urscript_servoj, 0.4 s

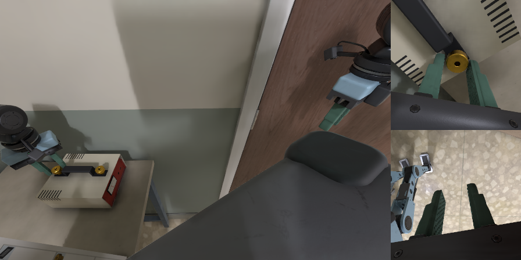R joints 109 109 -63 134 112 -114 28, 199 -468 311, 0 0 -100, 0 -100 0, 30. L joints 96 27 -85 67 83 -88 -129, 591 207 118, 0 0 -100, -20 98 0, 30. Torso joints 489. Base. Camera 121 -42 565, 61 -36 -70, -51 -86 0
servoj([1.9086, 1.9094, -1.1074, 2.3326, 1.9461, -1.9825, 0.4925]) # right
rq_move(185) # right
servoj([1.6763, 0.4745, -1.4794, 1.1609, 1.4460, -1.5432, -2.2592]) # left
rq_move(186) # left
set_torso([0.489])
set_base([0.000, 0.000, 0.0000])

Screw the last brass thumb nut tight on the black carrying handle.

servoj([1.9099, 1.9094, -1.1053, 2.3322, 1.9476, -1.9838, 0.4927]) # right
servoj([1.6618, 0.4874, -1.4536, 1.1858, 1.4204, -1.5577, -1.3591]) # left
set_base([0.000, 0.000, -0.0001])
